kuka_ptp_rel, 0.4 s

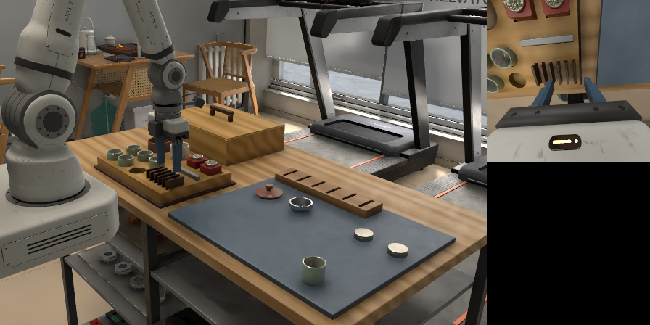R joints -1 14 144 2 21 0, 366 6 98, 0 1 -100, -3 -100 -1, 60. Torso joints 505. Base. Camera -321 -987 554, 64 68 -35, 73 -68 2

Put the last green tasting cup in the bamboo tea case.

PTP_REL {A1 17.07, A2 1.17, A3 -2.20, A4 -0.02, A5 1.13, A6 -17.04}
